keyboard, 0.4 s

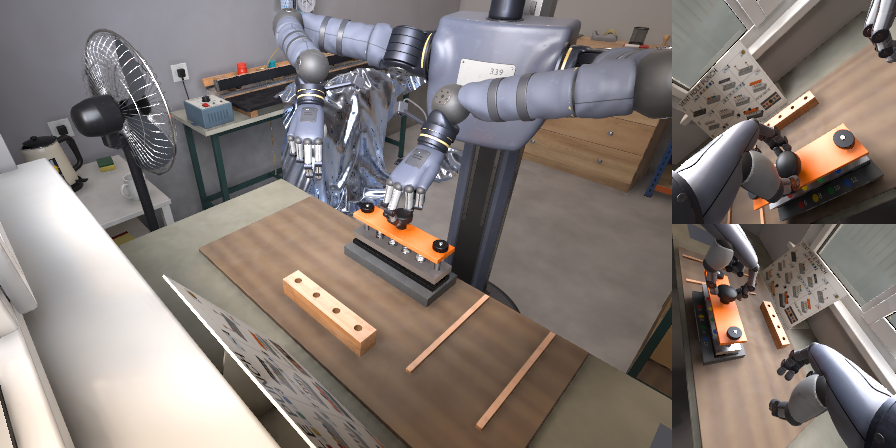R -48 416 822, 0 100 -1, -10 -1 -100, 36, tips 15 21 125, 24 72 125, 6 72 125, -10 40 66, -22 40 59. L 126 440 674, 0 100 0, 70 0 71, 36, tips 16 -20 125, 24 -71 126, 6 -71 125, -10 -41 63, -21 -40 58. Base. Camera 596, -1 57 82, 100 1 0

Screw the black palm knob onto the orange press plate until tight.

L> d1 w1 e39 x15 thumb -1 -1 -1 middle 0 1 0 ring 0 0 -1 little 0 0 -1
